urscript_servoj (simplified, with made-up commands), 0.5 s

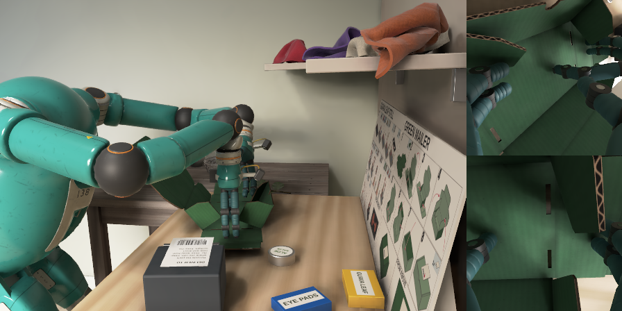R joints 90 50 -54 94 -102 99 -31, 538 -139 830, 1 -1 -100, 3 -100 1, 100, tips 0 -59 145, 12 58 146, -12 58 146. L joints 88 50 -52 87 -76 63 -60, 567 4 882, 1 -70 -71, -29 -68 67, 70, tips 0 44 145, 12 -44 147, -12 -43 147. Torso joints 393. Base. Camera 595 -1070 1192, -5 98 -21, 100 4 -4
right: servoj([1.5731, 0.8704, -0.9443, 1.6380, -1.7875, 1.7264, -0.5492])
right: rq_move(52)
right: set_thumb([0.000, -0.059, 0.145])
right: set_index([0.012, 0.058, 0.146])
right: set_middle([-0.012, 0.058, 0.146])
left: servoj([1.5295, 0.8742, -0.9024, 1.5198, -1.3279, 1.1004, -1.0437])
left: rq_move(113)
left: set_thumb([0.000, 0.044, 0.145])
left: set_index([0.012, -0.044, 0.147])
left: set_middle([-0.012, -0.043, 0.147])
set_torso([0.393])
set_base([0.000, 0.000, 0.0000])

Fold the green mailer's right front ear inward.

right: servoj([1.5684, 0.8568, -0.9646, 1.6241, -1.8085, 1.7237, -0.5419])
right: rq_move(43)
right: set_thumb([0.000, -0.063, 0.145])
right: set_middle([-0.012, 0.060, 0.146])
left: servoj([1.4464, 1.0697, -0.8458, 1.7095, -1.2506, 1.1026, -0.8361])
left: rq_move(114)
left: set_thumb([0.000, 0.045, 0.146])
left: set_index([0.012, -0.042, 0.147])
set_base([0.000, 0.000, 0.0001])
